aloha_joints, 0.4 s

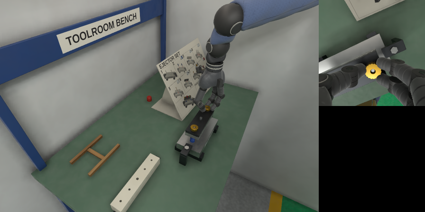R joints 130 49 -130 117 -72 19 -98, 671 -342 143, -1 0 -100, -35 -94 0, 16, tips 0 -21 176, 15 17 177, -15 18 177. Torso joints 633. Base. Camera 419 265 655, 50 -59 -63, -77 -64 -1
[2.277, 0.858, -2.270, 2.043, -1.260, 0.332, -1.710, 0.11, 0.000, -0.021, 0.176, 0.015, 0.017, 0.177, -0.015, 0.018, 0.177, 0.633, 0.000, 0.000, 0.000]

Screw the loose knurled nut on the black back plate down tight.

[2.267, 0.864, -2.255, 2.034, -1.276, 0.331, -0.963, 0.01, 0.000, -0.004, 0.168, 0.015, 0.005, 0.173, -0.015, 0.006, 0.172, 0.632, 0.000, 0.000, 0.000]
